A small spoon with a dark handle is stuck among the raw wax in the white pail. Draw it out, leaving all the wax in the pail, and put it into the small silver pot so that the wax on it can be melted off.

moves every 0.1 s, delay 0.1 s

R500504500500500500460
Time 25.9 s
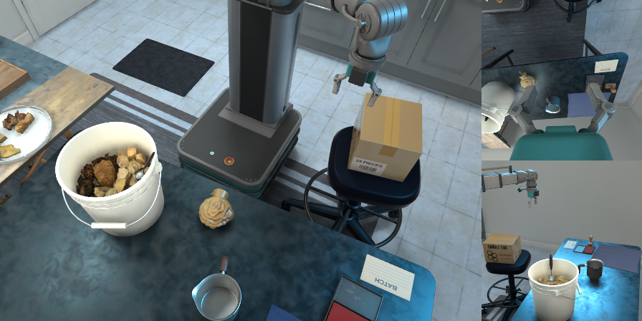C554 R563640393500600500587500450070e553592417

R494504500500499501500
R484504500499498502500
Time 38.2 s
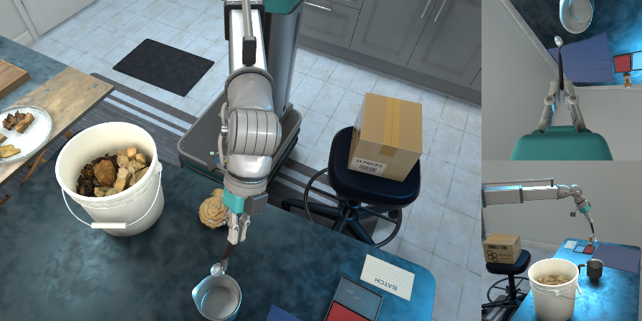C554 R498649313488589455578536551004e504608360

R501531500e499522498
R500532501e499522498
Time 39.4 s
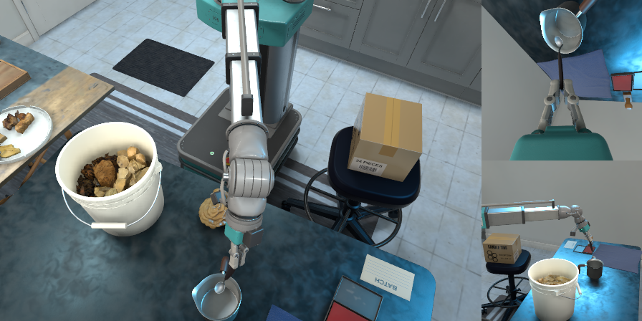C554 R498679313488590457578535551004e504638360

R500531500e500522500
R500530500e500522500
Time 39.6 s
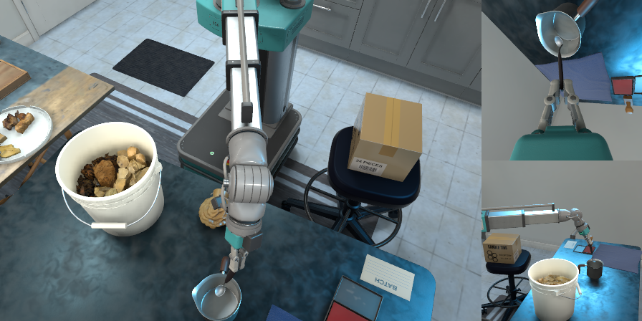C554 R498684313488590457578535551004e504643359

R500531501e499522500
R500531501e499522500
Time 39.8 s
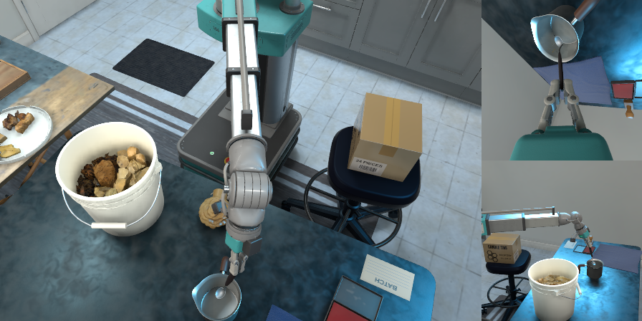C554 R498689313488589457578535551004e504648360

R500531500e500522499
R500530500e500522500
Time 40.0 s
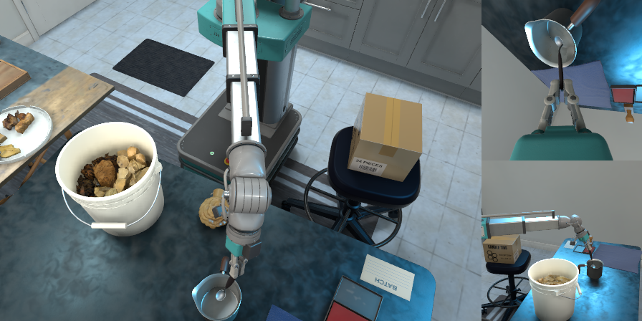C554 R498694314488589457578535551004e504653360

R500527500e500522501
R500523500e500521503
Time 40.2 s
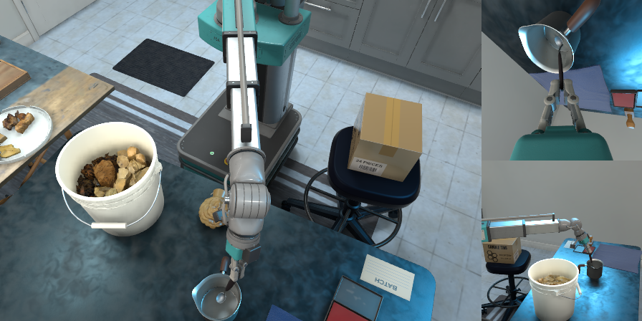C554 R498699313488589457578535551004e504658360

R500517500e500514502
Re500506501
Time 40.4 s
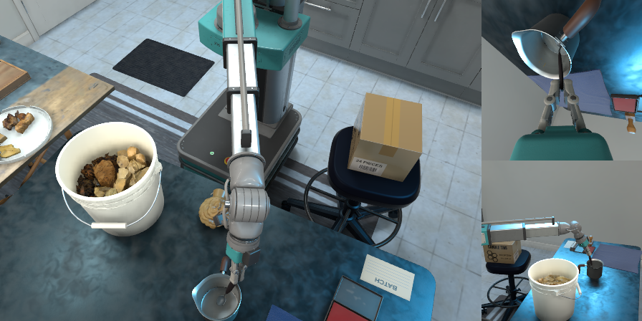C554 R498703313488589455578536551004e504661360

hold
hold
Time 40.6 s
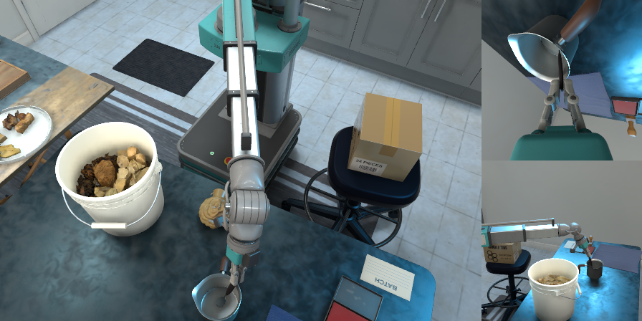C554 R498704313488589455578536551004e504661360

R500504500
hold
R500504500500500500540
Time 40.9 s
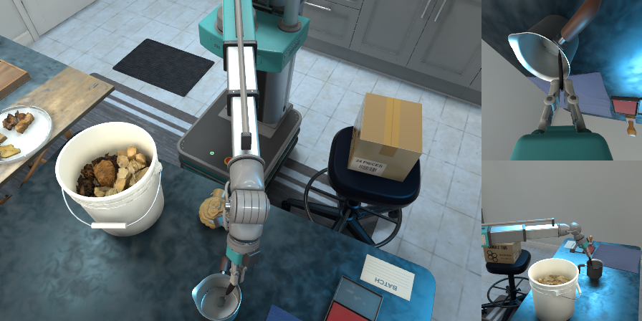C554 R498703313488589455578536551004e504661360

R500504500500500500540
R500504500500500500540
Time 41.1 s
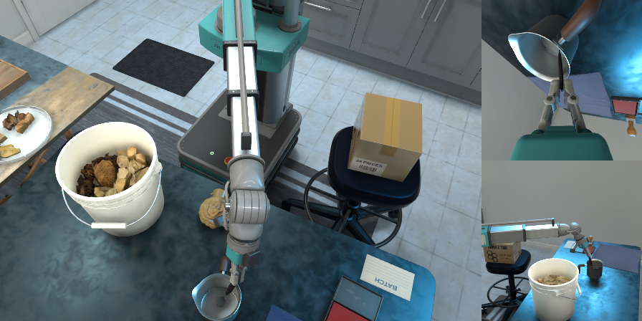C554 R498703313488589455578536551006e504661360

R500504500500500500540
R500504500500500500540
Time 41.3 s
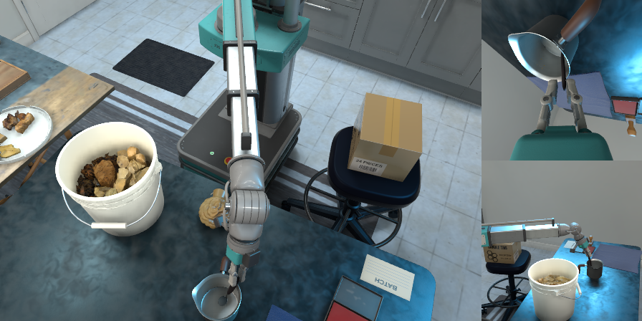C554 R498703313488589456578536551020e504661360

R500504500500500500540
R500504501500500500537
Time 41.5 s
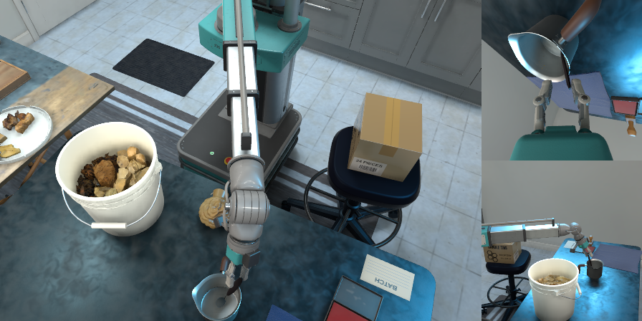C554 R498704313488589456578536551037e504661360

hold
R500504500
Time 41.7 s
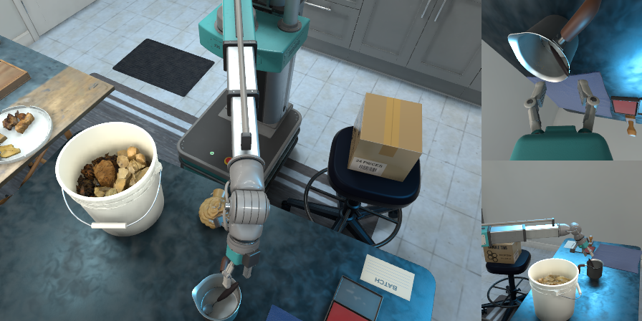C554 R498704314488589456578536551054e504661360

hold
hold
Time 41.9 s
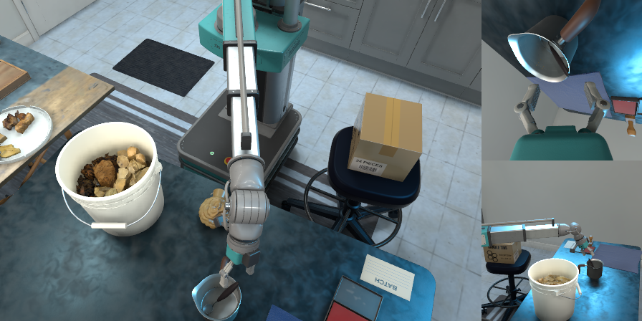C554 R498704313488589456578536551069e504661360

hold
hold
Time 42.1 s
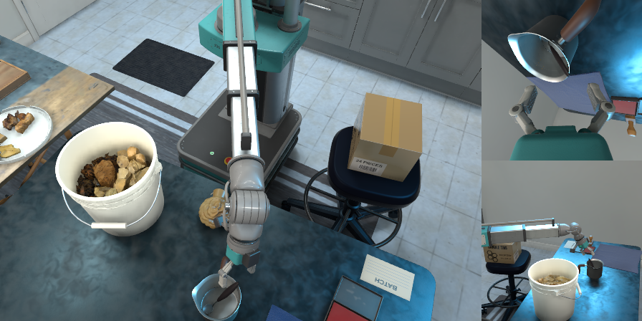C554 R498704313488589456578536551070e504661360

hold
R500502500
R500496500e500493501
R500488500e500485501
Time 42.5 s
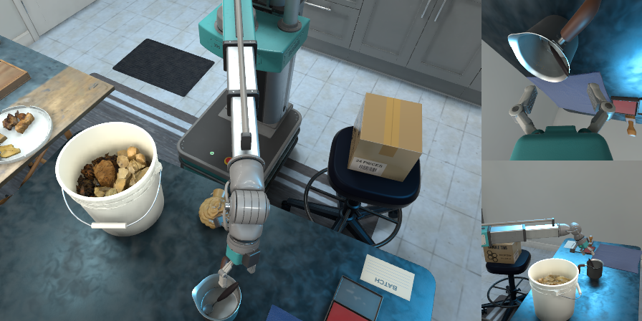C554 R498703313488589456578536551070e504660360

R500481500e500480502
R500476500e501478503
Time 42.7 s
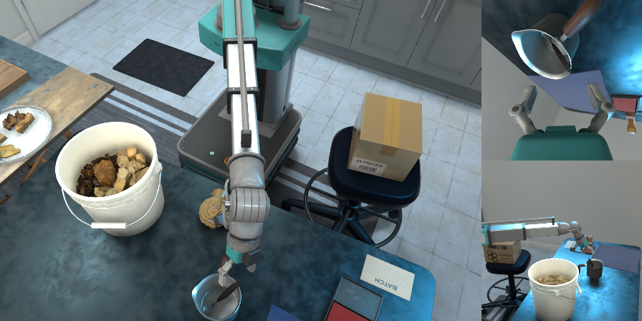C554 R498699313488589456578536551070e504655360

R500475501e501478504
R500476501e500478502
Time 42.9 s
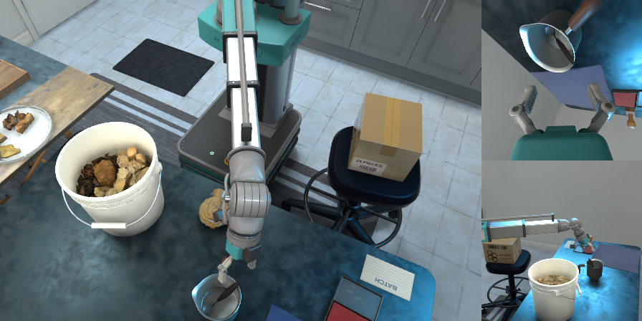C554 R498694313488588455578537550070e504650361

R500476500e500478501
R500477499e500478500
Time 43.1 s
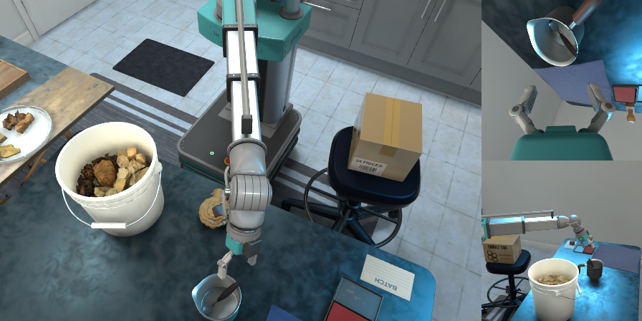C554 R498688314488588454578537550070e504645361

R500477500e500478500
R500478500e500478500
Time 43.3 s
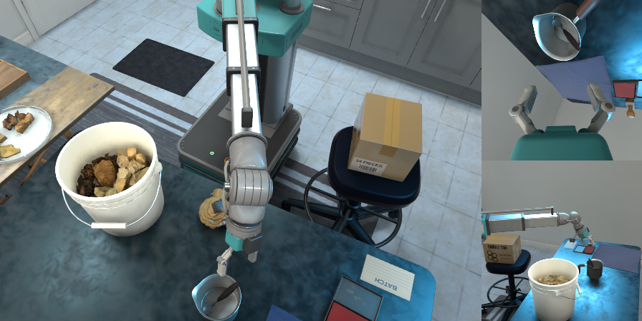C554 R498683313488588454578537550069e504640361

R500482500e500478498
R500489500e499484498
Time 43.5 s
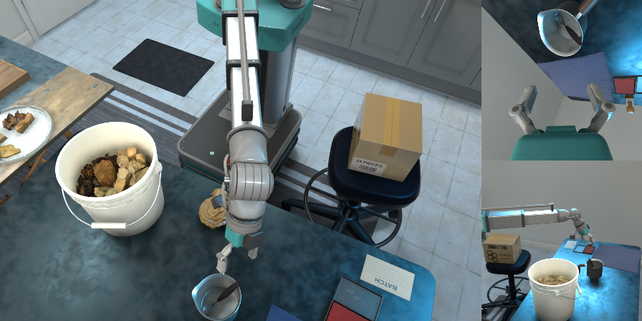C554 R498679313488588455578537551070e504635360

hold
hold
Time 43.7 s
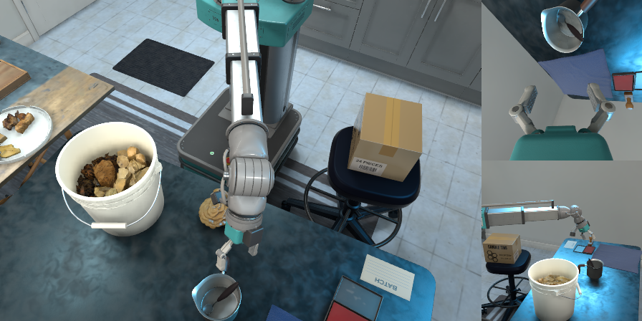C554 R498676313488589456578536551070e504633360

hold
hold
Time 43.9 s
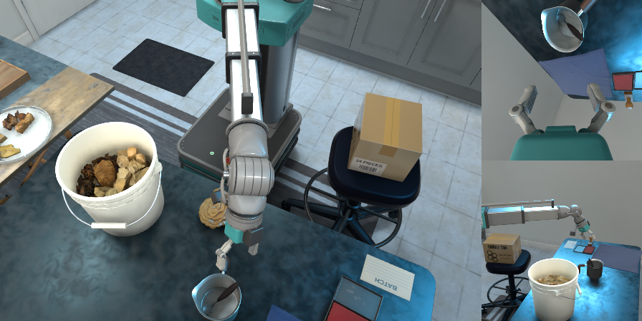C554 R498676313488589456578536551069e504634360

hold
hold
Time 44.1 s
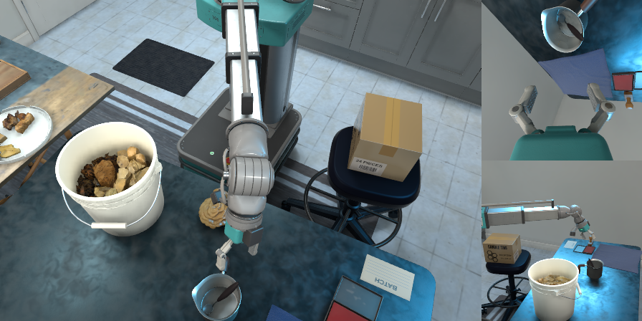C554 R498676313488589456578536551070e504634360

hold
hold
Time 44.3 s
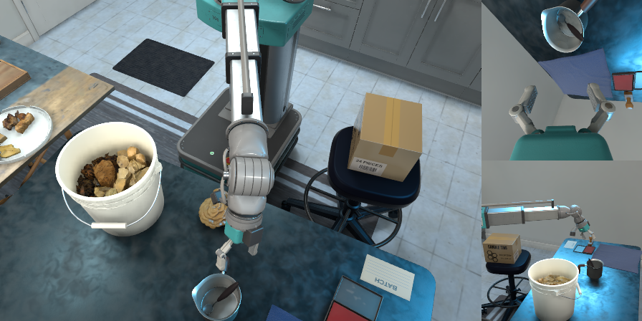C554 R498676313488589456578536551070e504634360

hold
hold
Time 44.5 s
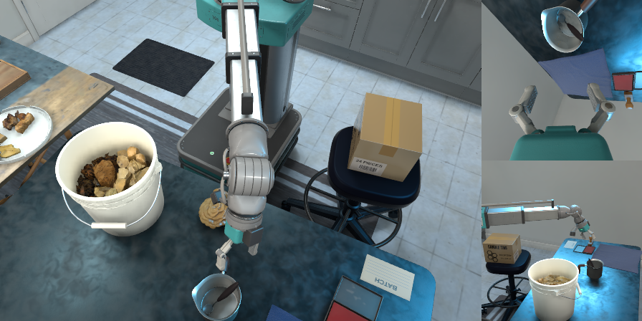C554 R498676313488589456578536551070e504634360

hold
hold
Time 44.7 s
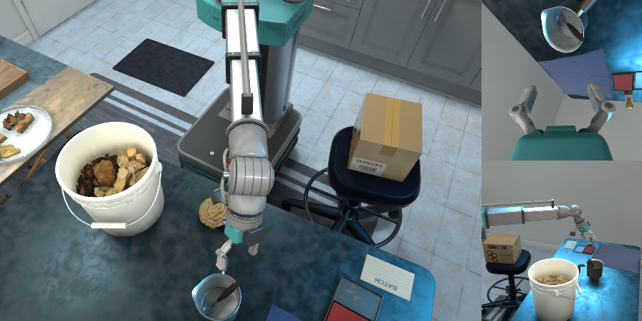C554 R498676313488589456578536551070e504634360

done
